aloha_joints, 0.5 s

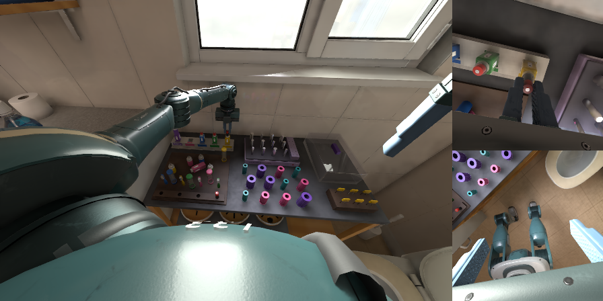R joints 133 39 -95 113 -51 98 -105, 328 -129 468, 0 0 -100, 0 -100 0, 110. L joints 76 27 -87 30 87 -77 30, 620 360 106, 0 0 -100, 47 -88 0, 13. Torso joints 444. Base. Head 32 47. Camera 97 42 604, 58 36 -73, 53 -85 0
[1.322, 0.475, -1.522, 0.520, 1.512, -1.343, 0.532, 0.12, 2.322, 0.687, -1.655, 1.969, -0.882, 1.707, -1.835, 1.00, 0.444, 0.000, 0.000, 0.000, 0.558, 0.816]

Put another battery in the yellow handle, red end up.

[1.300, 0.447, -1.514, 0.467, 1.510, -1.323, 0.506, 0.09, 2.322, 0.687, -1.655, 1.969, -0.882, 1.707, -1.835, 1.00, 0.444, 0.000, 0.000, 0.000, 0.557, 0.816]
